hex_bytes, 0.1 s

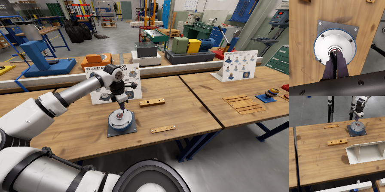R -130 431 370, 1 100 0, 56 -1 -83, 5. Base. Camera 604, 0 68 73, 100 0 0

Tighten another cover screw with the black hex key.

7A98107EE808807553FFF800800800
